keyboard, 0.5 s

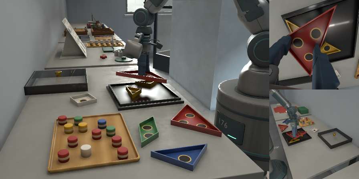R 33 312 1097, -3 100 -5, -28 -5 -96, 66. Base. Camera 394, 0 33 94, 100 0 0

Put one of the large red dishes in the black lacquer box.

> d24 f1 s129 q27 z3
